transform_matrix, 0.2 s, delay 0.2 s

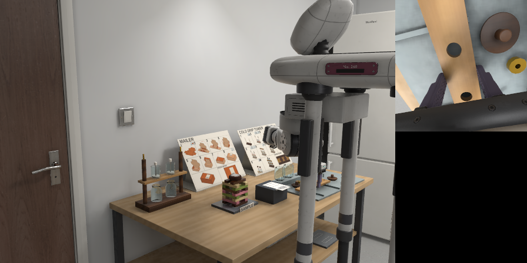R 471 -598 813, 0 0 -100, 100 -7 0, 54. Base. Camera -401 1156 1419, 69 -70 -17, -71 -70 -1
matrix: 0.066 0.998 -0.002 0.471 0.998 -0.066 0.003 -0.598 0.002 -0.002 -1.000 0.813; gripper: 0.054
base: 0.000 0.000 0.000

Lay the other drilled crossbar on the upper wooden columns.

matrix: 0.066 0.998 -0.002 0.471 0.998 -0.066 0.002 -0.597 0.002 -0.002 -1.000 0.827; gripper: 0.043
